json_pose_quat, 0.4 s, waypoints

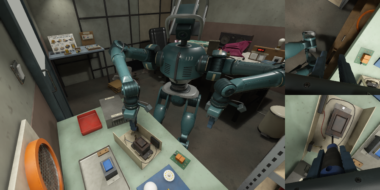R 538 -91 167, 0 1 -100, 96 27 1, 32. L 369 253 172, -1 0 -100, 97 -26 -1, 26. Base. Camera 925 177 662, -73 -40 -56, -46 89 -3
{"right": {"position": [0.538, -0.091, 0.167], "rotation": [0.003, -0.603, -0.798, -0.007], "gripper": 0.032}, "left": {"position": [0.369, 0.253, 0.172], "rotation": [0.003, -0.793, -0.609, 0.003], "gripper": 0.026}, "base": [0.000, 0.000, 0.000]}

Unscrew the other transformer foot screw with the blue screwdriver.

{"right": {"position": [0.537, -0.092, 0.162], "rotation": [0.005, -0.329, -0.944, -0.004], "gripper": 0.000}}
